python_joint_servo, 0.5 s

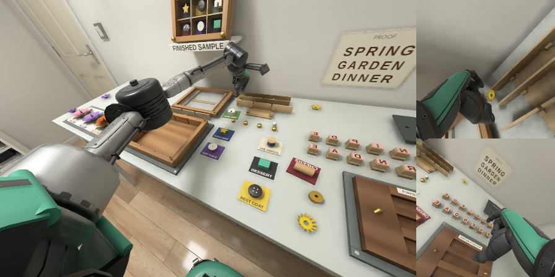R joints 126 73 -83 130 -101 86 -122, 481 -216 970, 0 0 -100, 100 -1 0, 57, tips 15 -2 124, 15 96 125, 6 43 74, -10 40 66, -22 39 59. L joints 104 27 -83 48 60 -61 19, 788 269 842, 1 23 -97, -100 5 0, 26, tips 16 -18 107, 16 -76 107, 6 -43 74, -10 -41 66, -21 -39 59. Torso joints 128. Base. Head 31 30. Camera 202 47 1164, 57 45 -69, 50 -86 -15
right.servo_j([2.192, 1.269, -1.454, 2.275, -1.761, 1.495, -2.129])
right.gripper.move(0.057)
right.move_thumb(0.015, -0.002, 0.124)
right.move_index(0.015, 0.096, 0.125)
right.move_middle(0.006, 0.043, 0.074)
right.move_ring(-0.010, 0.040, 0.066)
right.move_little(-0.022, 0.039, 0.059)
left.servo_j([1.817, 0.477, -1.449, 0.835, 1.054, -1.069, 0.329])
left.gripper.move(0.026)
left.move_thumb(0.016, -0.018, 0.107)
left.move_index(0.016, -0.076, 0.107)
left.move_middle(0.006, -0.043, 0.074)
left.move_ring(-0.010, -0.041, 0.066)
left.move_little(-0.021, -0.039, 0.059)
torso.move(0.128)
base.move(0.000, 0.000, 0.000)
head.move(0.544, 0.518)

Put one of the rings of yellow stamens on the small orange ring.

right.move_thumb(0.015, -0.003, 0.124)
right.move_little(-0.021, 0.039, 0.058)
left.servo_j([1.786, 0.468, -1.443, 0.808, 1.055, -1.028, 0.299])
left.gripper.move(0.024)
left.move_thumb(0.017, -0.020, 0.106)
left.move_index(0.016, -0.073, 0.107)
left.move_middle(0.006, -0.044, 0.074)
left.move_ring(-0.010, -0.040, 0.066)
left.move_little(-0.021, -0.039, 0.060)
